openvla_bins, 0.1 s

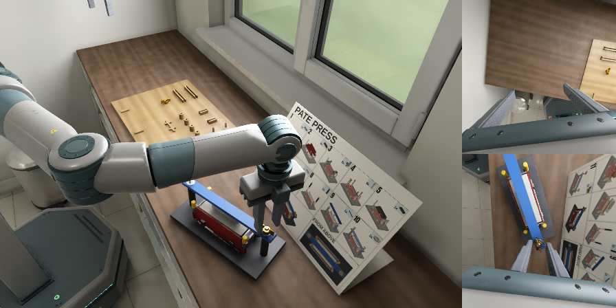R 85 163 778, 0 73 68, 91 -28 30, 36. L -558 -623 1415, 0 74 68, 76 44 -48, 128. Base. Camera 795, 0 -73 -68

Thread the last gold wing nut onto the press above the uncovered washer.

116 102 136 128 117 119 66 128 128 128 128 128 128 255 128 128 128
